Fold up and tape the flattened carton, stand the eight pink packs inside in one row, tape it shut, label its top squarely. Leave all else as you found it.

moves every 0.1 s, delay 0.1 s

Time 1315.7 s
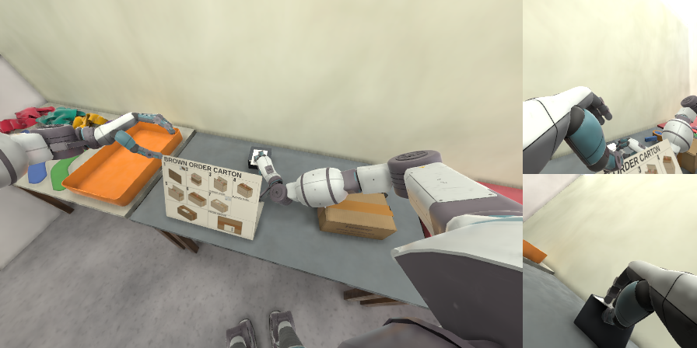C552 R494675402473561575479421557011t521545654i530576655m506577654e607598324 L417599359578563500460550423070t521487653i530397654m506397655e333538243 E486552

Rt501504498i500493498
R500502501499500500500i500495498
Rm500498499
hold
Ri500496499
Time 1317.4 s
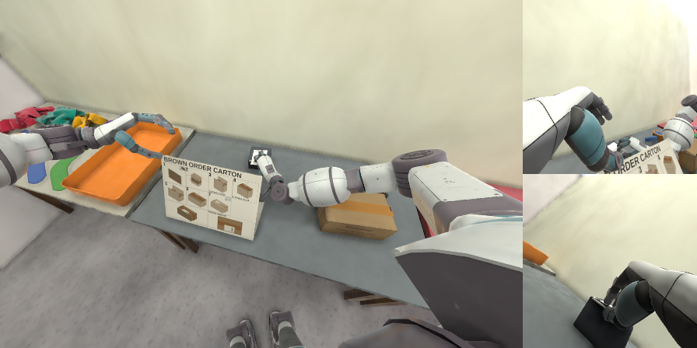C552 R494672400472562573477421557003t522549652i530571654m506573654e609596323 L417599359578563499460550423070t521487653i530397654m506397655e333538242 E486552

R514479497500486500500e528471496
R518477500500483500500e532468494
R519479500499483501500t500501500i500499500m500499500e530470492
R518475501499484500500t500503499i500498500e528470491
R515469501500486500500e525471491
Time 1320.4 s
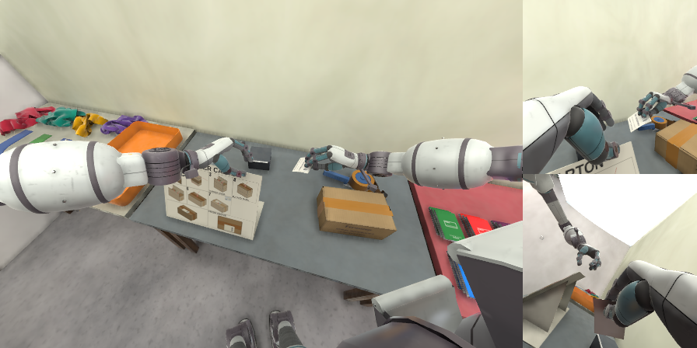C552 R548635362423562517440421512000t522552652i529568654m505570654e658550287 L487616347563577507465536414035t521470653i530415654m506414654e346552270 E486552

R532498473499489500500 L554512490499496504500e535518544
R532498473499488500500 L554512491499496504500e539519544
R531499473499488500500 L554513491498496505500e544522543
R531498474500488500500 L554512491499496505500e549520542
R531499474500488500500 L554513490499496505500e553519540
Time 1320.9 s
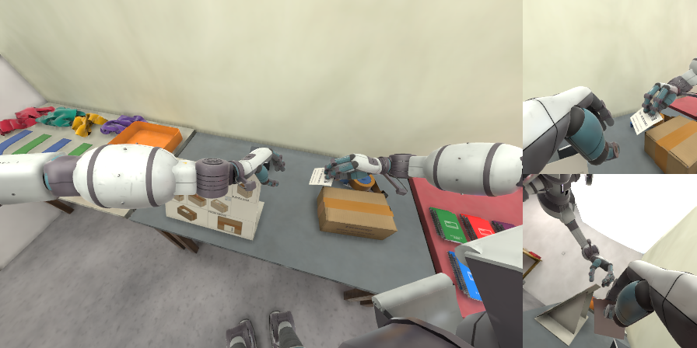C552 R565634347421562502438421501000t522552652i529568654m505570654e663548277 L515622342556583509469531410035t521470653i530414654m506414655e365563292 E486552

R531501473499488500500 L554513490499496505500e556519538
R531501473499489500500 L554512491499496505500e559517535
R531503473499489500500 L554513491499496504500e562517531
R531504473500488500500 L554512491499496504500e564516527
R531511473500488500500 L554512490499496505500e565515523
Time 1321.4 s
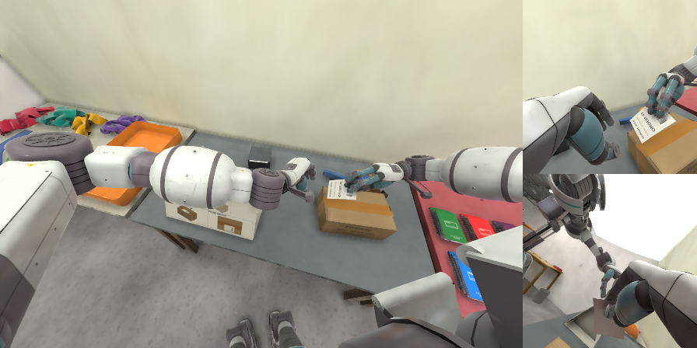C552 R581634333423562487439421489000t522552652i529568654m505570654e665547271 L543629337548587511473526407035t521470653i530414654m506414655e395572311 E486552

R528515475499489500500 L550511491499496505500e562513518
R518512484499493500500 L531507495e539508510
L511502498
hold
L497499500
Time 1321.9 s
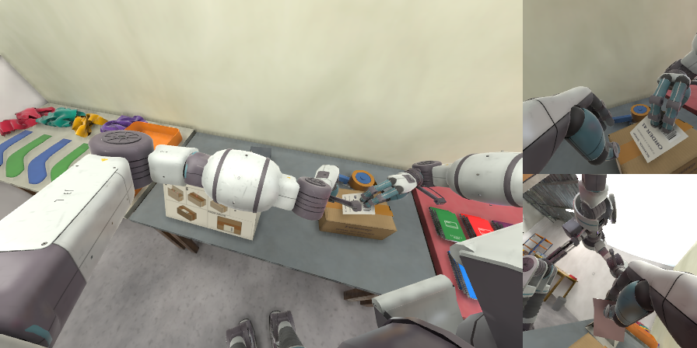C552 R592639323425561476442421481000t522552652i529568654m505570654e664548271 L562634333542590511476523406035t521470653i530414654m506414655e418577319 E486552

hold
hold
R502501500 L501501501
R502501500 L501502501
L500501501
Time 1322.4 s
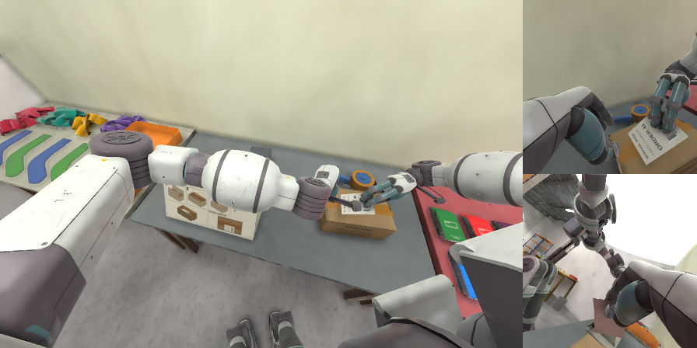C552 R592639323425562476442421481000t522552652i529568654m505570654e665548271 L562634334542590512476523406035t521470653i530414654m506414655e419577319 E486552

hold
hold
hold
R499508500500499500500 L495499500
R498515500 L491498501499500500500
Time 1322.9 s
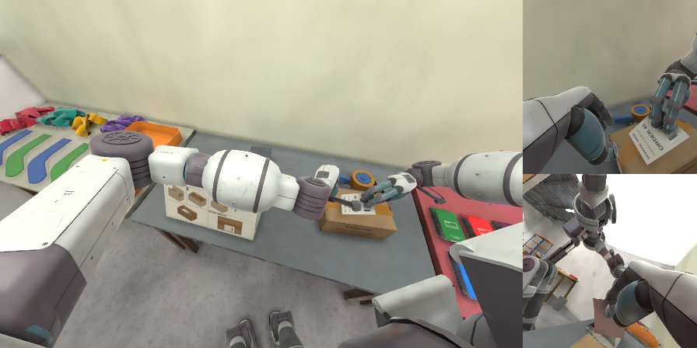C552 R592639323425562476441421481000t522552652i529568654m505570654e665548271 L563634334542590512476523406035t521470653i530414654m506414655e419578319 E486552

R499518501
R503517503
R507516503e496508508 L503502499
R510515503e496508508 L507505498
R512515502 L512510497
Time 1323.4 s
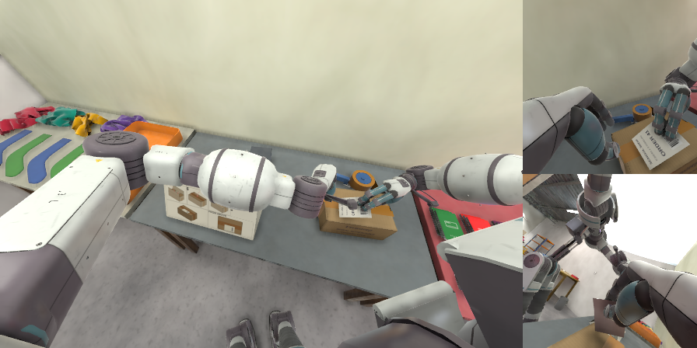C552 R593647323425561475442421480000t522552652i529568654m505570654e662551278 L561634334542590511477522405035t521470653i530414654m506414655e417577318 E486552

R510514504 L517513497e517509501
R508514504 L518516498e520510501
R508515503 L518516498e519511501
R507516502 L518517497
R506515502 L517515497
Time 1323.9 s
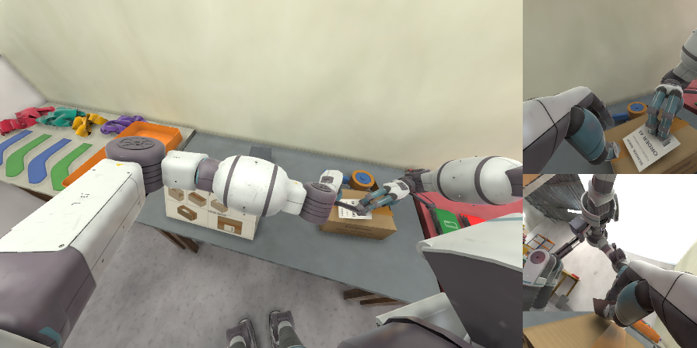C552 R598655325425561475442421480000t522552652i529568654m505570654e659555284 L568641333542590511476522405035t521470653i530414654m506414655e425582319 E486552

R504509502 L511509498
hold
hold
hold
hold
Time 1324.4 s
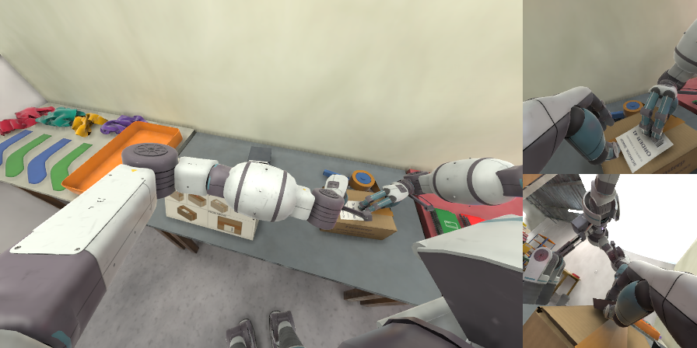C552 R600659326425561475442421480000t522552652i529568654m505570654e658557286 L573645332542590511476522405035t521470653i530414654m506414655e430586318 E486552

hold
R500500500t500506498i500495498 L500500500
R499500500
L499499500
hold
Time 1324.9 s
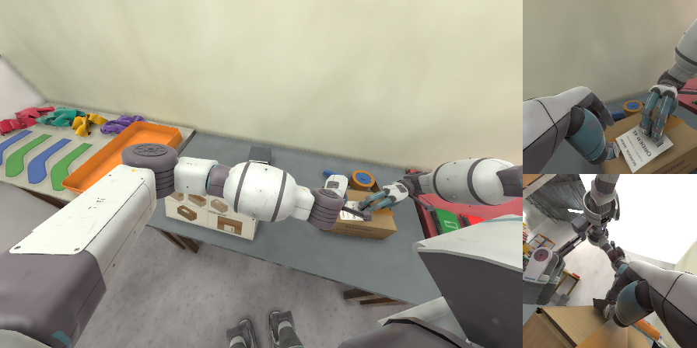C552 R600659325425561475442421480000t522551652i530568654m505570654e658557286 L573645332542590511476522405035t521470653i530414654m506414655e430586318 E486552

hold
hold
R502500499500501500500 L514505502
R503500498500502500500 L527510503e523527491
R504500498500502500500 L535512503e527544482
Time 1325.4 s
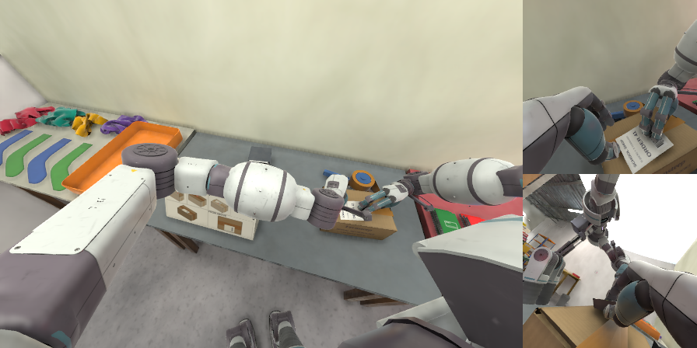C552 R600658325425562475441421481000t522551652i530568654m505570654e659557285 L577646333543590511476522405035t521470653i530414654m506414655e435590317 E486552

R504500498500502500500 L534512502e526549477
R503500498500502500500 L530512503e525543477
R501500498500502500500 L524514502501500500500e522537478
R500500499 L516516501e514534478
Rt500505499i500496499m500499500 L508517499e507532477
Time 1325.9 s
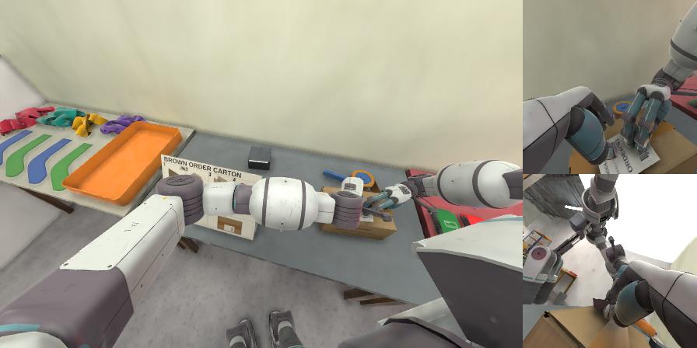C552 R601659325424562478441421483000t522551652i530568654m505570654e659556284 L591651334542590510476522405035t521470653i530414654m506414655e445608308 E486552

R500500499t500502500i500499500 L503513499e502526480
Rt500499500i500501500m500501500 L502506500e501518485
L502503500e501514488
R500500499t500499499i500501499m500502500 Le502513489
Rm500502500 L502503500e501513489
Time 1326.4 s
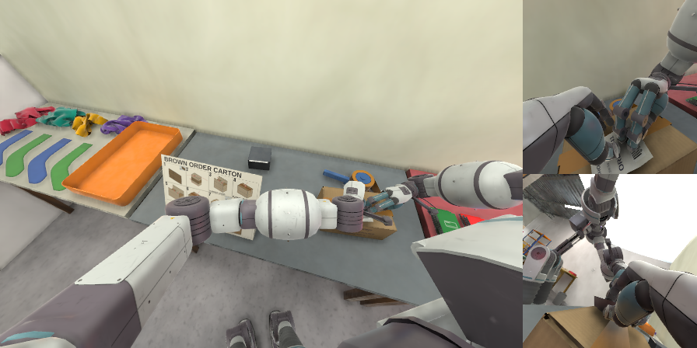C552 R601659324424562478441421483000t522549653i530570655m505570654e659556284 L594657334542590511476522406035t521470653i530414654m506414655e448619299 E486552

Rt500498500i500503500m500504500 L502503500e502513489
R501500499t500493500i500506500m500506500 L503505499e504513488
Rt499492500i500507500m500504500 L505506499e506513487
R502500500t499492499i500504500 L506507499e507512487
R503500501t499495500 L507509499e507512487
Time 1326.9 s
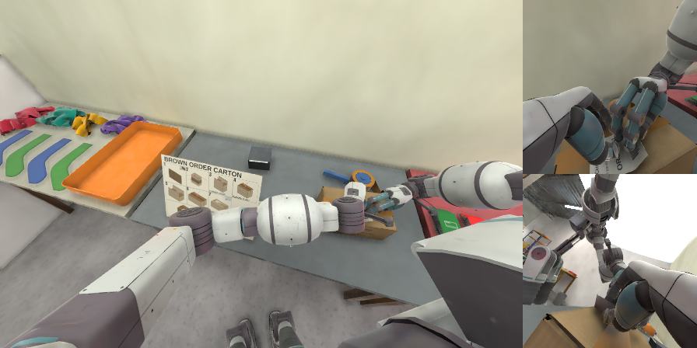C552 R601659324424562478441421483014t522541653i530575654m505576654e660556283 L595657334542590511476522406035t520469653i530414654m506414655e450626294 E486552

Rt500496500 L506508500e505509491
Lt501503501e502506495
R503501501t500497501
Lt500505501
Lt500506502
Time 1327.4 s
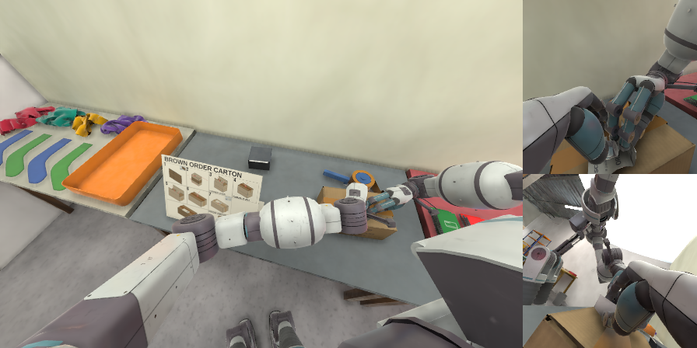C552 R602658324424562478441421483017t521539652i530577654m505576654e660556284 L596658333542590510476522405032t522466652i530414654m506414655e452628291 E486552

R504500500t500494501i500501500m501503500 Lt499506502
R509500499 Lt499507502
R514499499
R516499498t501495501i500499500 Lt498508501
R517499498 Lt498508501
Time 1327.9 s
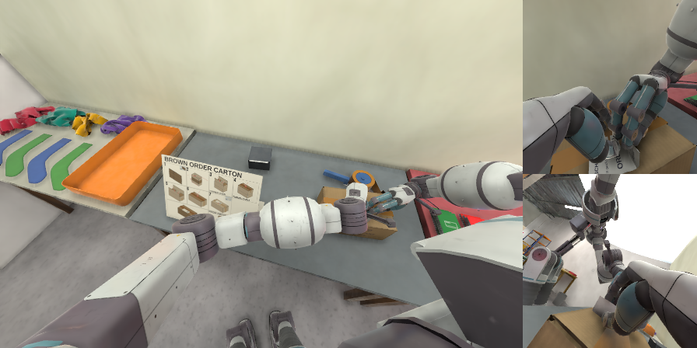C552 R604658324424562478441421483023t521537653i530582655m506579654e660556283 L597658333542590510476522405032t523467653i530414654m506414655e452628291 E486552

R516500498t501497501i500496499m500499500 Lt498509501
R515498499t500498501i500499500m500497500
R517492498t500499501m500496499 Lt497510501
R519488498t500501500 L502506500
R521485497t500504499m499500500 L503506500t496510501
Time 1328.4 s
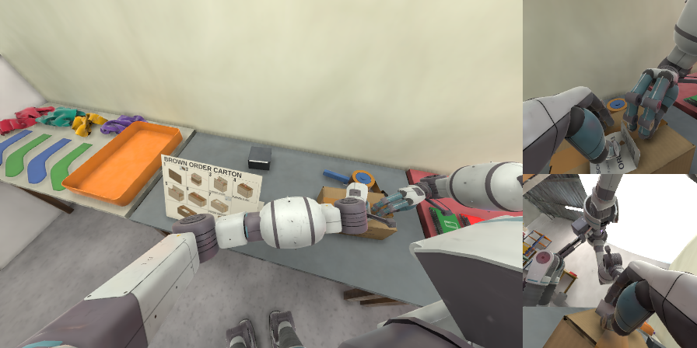C552 R612656322424562478441421483024t521534654i530578655m506578655e661555280 L597658333542590510476522405033t523468653i530414654m506414655e452628290 E486552

R522486497m500501500 L508506499
R522491497 L518506497
R521496498 L526506496t499509501
R520498498 L530506495t501509501e527500497
R517499499 L527507496t503508501e523499497
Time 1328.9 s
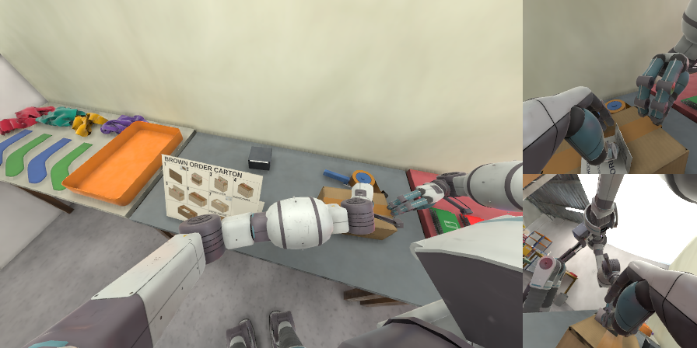C552 R623650321424562478441421483021t522537653i530578655m506578654e664552276 L603657333542590510476522405036t517470653i530414654m506414655e458629290 E486552

R510500499 L518507497501500499500t507506502
Lt506506501
Lt505505501
Lt505505501
L502506500t504504501
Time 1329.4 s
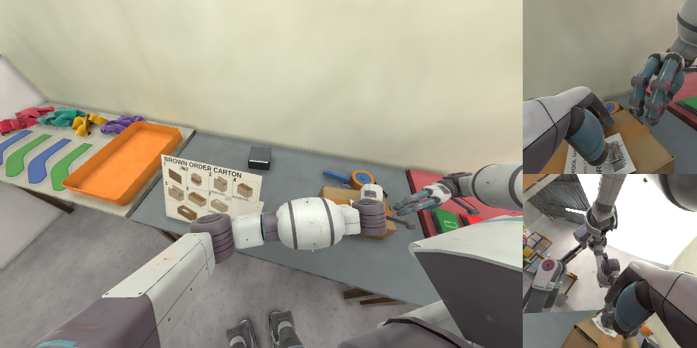C552 R627650320424562478441421483021t522537653i530578655m506578654e663552276 L609658332542590510475522406038t521472653i530414654m506414655e464628290 E486552

hold
R502501500 Lt502503501
R502501501 Lt501503501
Lt500502501
hold
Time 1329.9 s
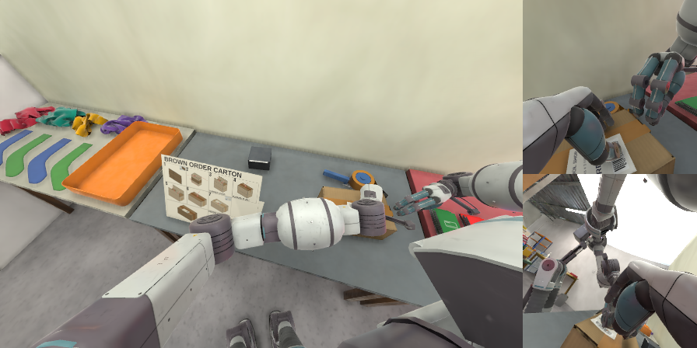C552 R627650320424562478441421483021t522537653i530578655m506578654e663552276 L609658332542590510475522406037t524472653i530414654m506414655e464628290 E486552

R501501500 Lt499502501
Lt498502501
L492505502
L481505504t497502500
L473505505t494502500e473503501
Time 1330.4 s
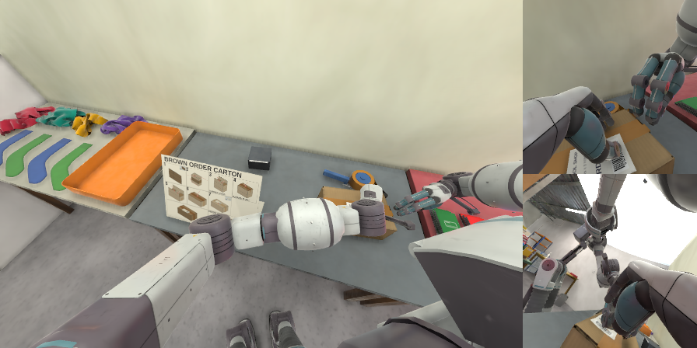C552 R627650320424562478441421483021t522537653i530578655m506578654e663552276 L608658331542590510476522406036t526470654i530414654m506414655e462628290 E486552

L470504505e471501502
L470504505t492504500e471500501
L471504506t491504499e472500500
L471500506t491505499e471498501
Rt500499500i500502500m500501500 L469495505e470496503
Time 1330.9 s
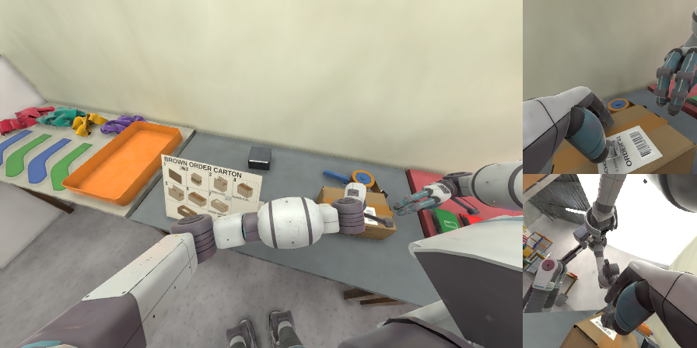C552 R628650320424562478441421483021t522537653i530578655m506578654e663552276 L594658334543590511476523406034t524469654i530414654m506414655e449629290 E486552

R500497500t500495500i500505500m500505500 L467482505t493508500i500496500m500496500e468491507
R499493500t500492500i500509500m500508500 L466467504t501507500i500493500m500493499e468487510
R498483500t500490500i500510500m500511500 L467456502t504508500i500490500m500490499e470483512
R498473500t500489500i500511500m500511500 L470453498t505506500i500491500m500491500e474482512
R499467499t500489500i500511500m500511500 L471451497e477481512
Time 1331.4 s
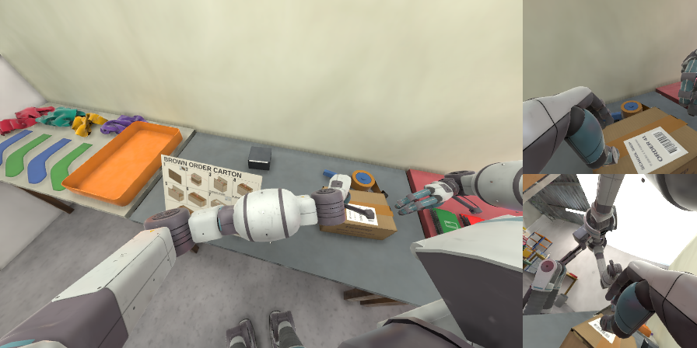C552 R627646320424562478441421483036t521530653i530586655m506586654e664551273 L577646336543590511476523406050t518478653i530408654m506408654e433624293 E486552

R499466499t500491500i500509500m500509500 L472452496e478480512
R498466500m500505500 L472452498e479479513
R498466501 L473453498e481479512
R499477500 L481467498e487485508
R500490499 Le495492504
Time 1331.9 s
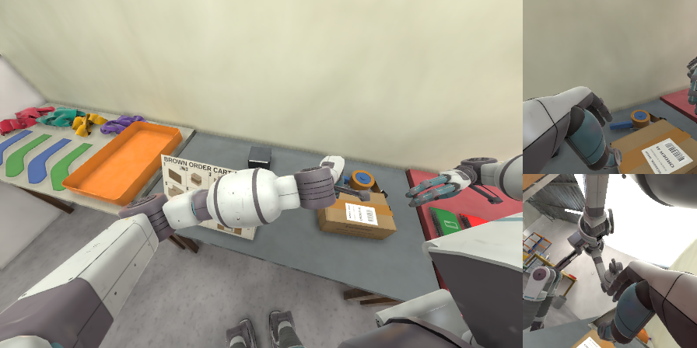C552 R626629320425562478440422483059t521518653i530598655m506598654e668544260 L562622334543590511476523406059t521482653i530402654m506402655e421614299 E486552

hold
hold
hold
L499499500
R499500500
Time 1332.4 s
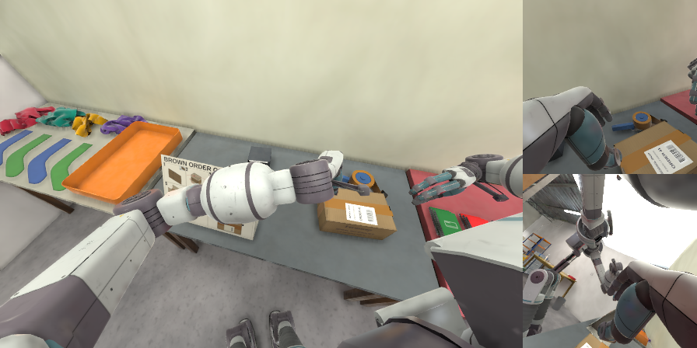C552 R626626320424562478441421483059t521518653i530598655m506598654e668543258 L560618334542590511476523406059t521482653i530402654m506402655e419613300 E486552

R498500500 L498499500
L499499500
hold
hold
R500500499
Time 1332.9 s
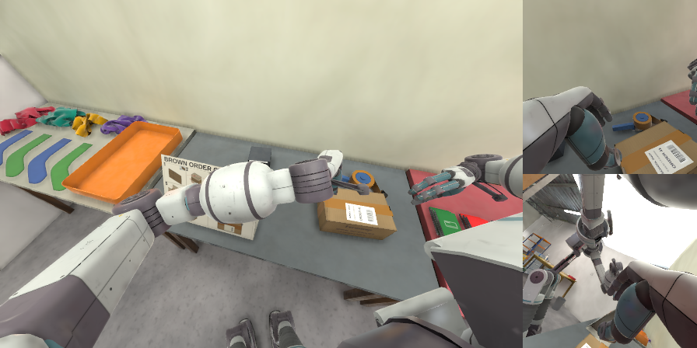C552 R626626320424562478441421483059t521518653i530598655m506598654e668543259 L560617334542590511476523406059t521482653i530402654m506402655e419612300 E486552

hold
hold
hold
hold
hold
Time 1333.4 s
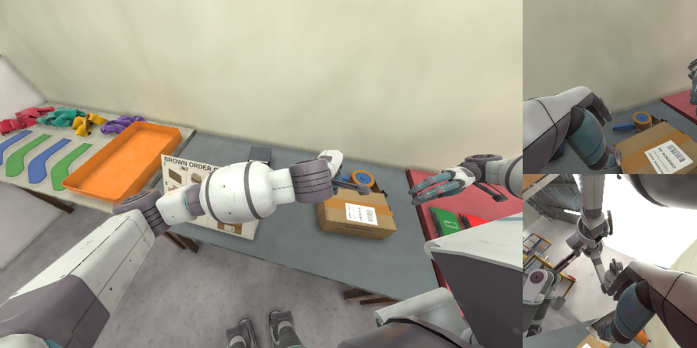C552 R626626320424562478441421483059t521518653i530598655m506598654e668543259 L560617334542590511476523406059t521482653i530402654m506402655e419612301 E486552

hold
hold
hold
hold
hold
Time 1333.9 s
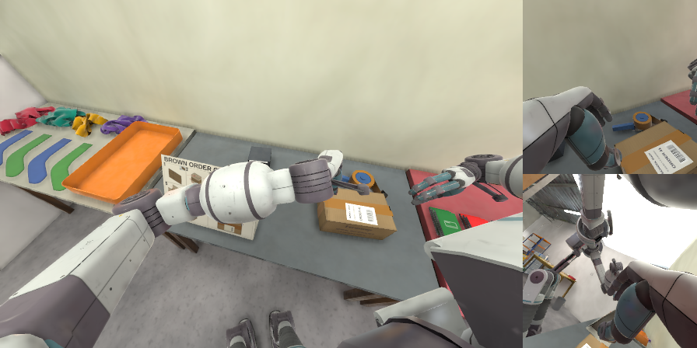C552 R626626320424562478441421483059t521518653i530598655m506598654e668543259 L560617334542590511476523406059t521482653i530402654m506402655e419612301 E486552

done
